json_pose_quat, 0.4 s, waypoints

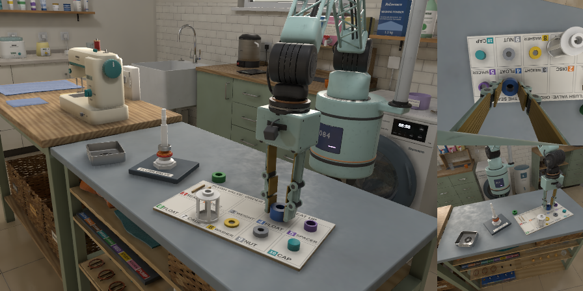R 878 344 42, 0 0 -100, 5 -100 0, 43. Camera 1529 843 477, -63 -70 -33, -75 66 3
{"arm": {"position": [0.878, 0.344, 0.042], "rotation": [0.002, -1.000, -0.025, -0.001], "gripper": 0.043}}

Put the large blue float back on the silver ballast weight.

{"arm": {"position": [0.883, 0.296, 0.103], "gripper": 0.037}}
